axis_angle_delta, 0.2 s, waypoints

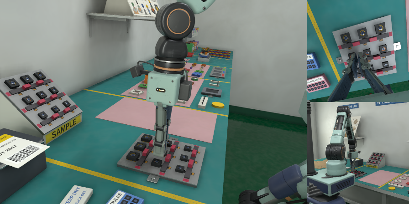R 449 240 43, 1 1 -100, 1 -100 -1, 5. Base. Camera 330 708 330, 28 -90 -34, -94 -32 8

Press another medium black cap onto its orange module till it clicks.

position: 0.1 -2.5 -0.4; rotation: 0.07 -0.98 -0.18 0.1; gripper: 0.7
base: 0.0 0.0 0.0
